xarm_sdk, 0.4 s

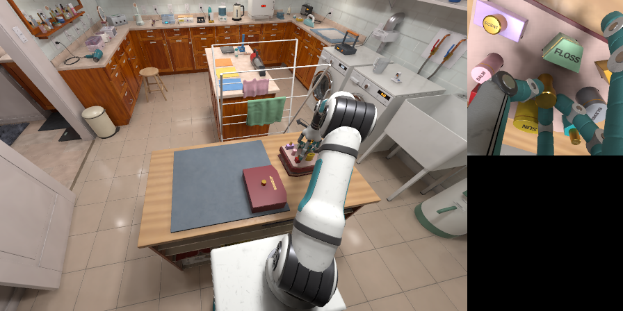R 603 -353 130, -1 1 -100, -46 -89 0, 17, tips 0 -16 145, 89 -29 145, 10 14 146, -9 14 146, -89 -29 145. Base. Camera 21 169 839, 64 -12 -76, -19 -98 0
arm.set_servo_cartesian([603.0, -352.7, 129.9, -179.8, 0.6, -27.3])
arm.set_gripper_position(93)
arm.move_thumb(0.0, -16.1, 145.1)
arm.move_index(88.7, -29.0, 145.1)
arm.move_middle(10.3, 14.2, 146.1)
arm.move_ring(-9.1, 13.5, 146.0)
arm.move_little(-89.0, -28.9, 144.8)
base.move(0.0, 0.0, 0.0)

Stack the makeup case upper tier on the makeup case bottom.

arm.set_servo_cartesian([602.5, -351.8, 126.9, -179.9, 0.4, -27.3])
arm.set_gripper_position(14)
arm.move_thumb(0.0, 11.0, 125.3)
arm.move_index(89.1, -29.0, 145.1)
arm.move_middle(-6.1, -8.7, 127.9)
arm.move_ring(6.8, -9.5, 127.0)
arm.move_little(-89.5, -29.0, 144.6)
base.move(0.0, 0.2, 0.0)
